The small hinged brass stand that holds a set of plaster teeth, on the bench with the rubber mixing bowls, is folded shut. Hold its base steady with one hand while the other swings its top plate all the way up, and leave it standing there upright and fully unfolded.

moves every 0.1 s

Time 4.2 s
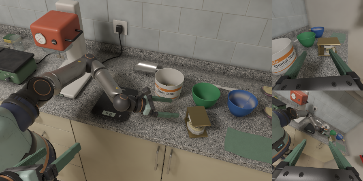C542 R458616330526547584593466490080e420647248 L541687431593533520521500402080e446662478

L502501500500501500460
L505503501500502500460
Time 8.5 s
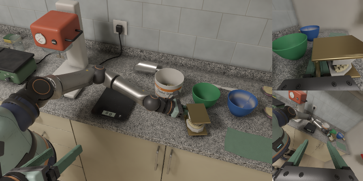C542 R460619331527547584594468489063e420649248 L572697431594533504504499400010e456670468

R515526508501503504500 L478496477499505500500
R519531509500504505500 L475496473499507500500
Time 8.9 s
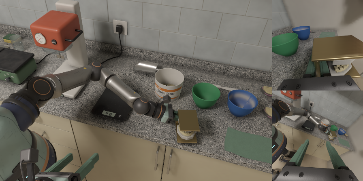C542 R468631335528548583595474483061e421656249 L563696421595532495495499400010e453669471

R525541511501506506500 L466496464500508500500
R526541512501506507500 L465496463500509500500
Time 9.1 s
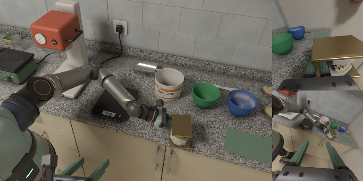C542 R475643338529549582595480478061e421660250 L553695411594532488488500401010e452668472

R525541513501506506500 L465496463499509500500
R525540512500506506500 L466496464499508501500
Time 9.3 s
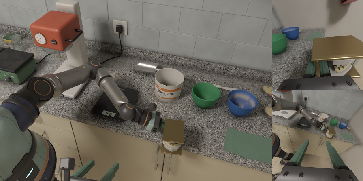C542 R480652341530551581595484474061e422664252 L546695403593532482481500402010e451668473

R524539511500505506500 L467496465499508501500
R522536511501505505500 L470497468499508500500
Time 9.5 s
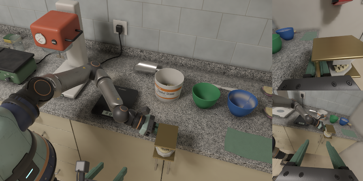C542 R486660343531552580595489471061e424667254 L539694396592532477475500403010e451669473

R520534510501505505500 L472497470499508500500
R518529508500505505500 L475497474499506500500
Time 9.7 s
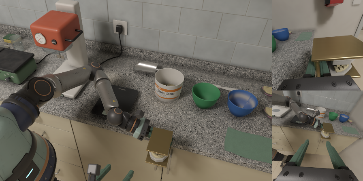C542 R490667345531552579594493467061e425671256 L534694389590532472470500405010e451670472

R517527508500504504500 L476497476499506500500
R515524507500503503500 L479497479499505501500
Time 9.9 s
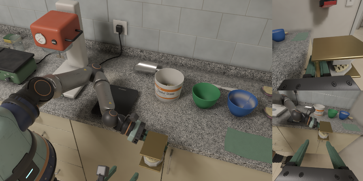C542 R493673347532553578593496465061e426673259 L529693384589532468466500406010e452671471

R513522507500503503500 L482497481499505501500
R511518505501503503500 L485497484499504500500
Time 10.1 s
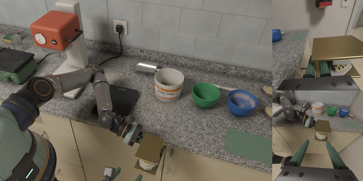C542 R496677349532554578593498463061e427674261 L525693380588532465463499407010e452672470

R509516505501502503500 L487498487499503500500
R507510503500502502500 L490498490499502501500
